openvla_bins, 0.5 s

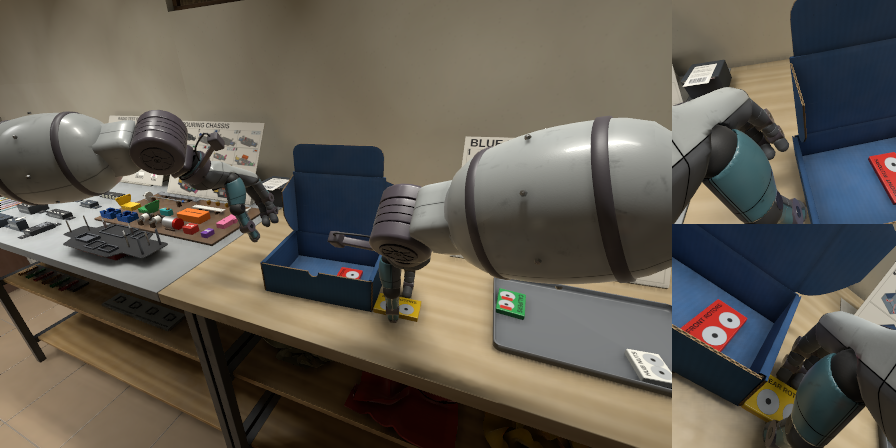R 119 147 625, 4 90 44, 33 -43 84, 50, tips 22 19 153, 30 89 155, 6 90 155. L -163 1 703, 41 86 30, -22 41 -89, 64, tips 21 -16 153, 30 -101 155, 6 -101 155. Base. Camera 1279, -4 -90 -43

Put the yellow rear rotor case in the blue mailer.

128 133 130 128 128 128 73 127 133 127 128 127 128 128 127 128 128 128 128 128 128 128 137 128 128 128 128 128 128 128 128 128 128 128 128
